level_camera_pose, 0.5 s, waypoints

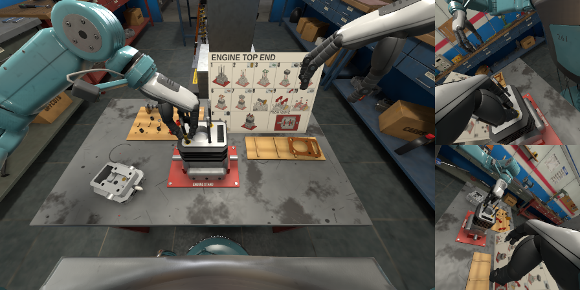R 216 166 250, 0 100 0, -87 -1 50, 72, tips 15 3 125, 21 90 126, 4 90 126. L -76 271 222, 0 99 -16, -100 -2 -9, 1, tips 16 -35 125, 16 -56 126, 7 -45 63. Base. Head 0 55. Camera 495, 0 82 57, 100 0 0
R554542313500600500413499550072t500500500i500500500m500500500 L481568306500599484400498491001t500500500i500500500m500500500 B500500500 E500500

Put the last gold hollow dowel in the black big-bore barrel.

L481572306500599484400498490000t500491497i502510497 E499500
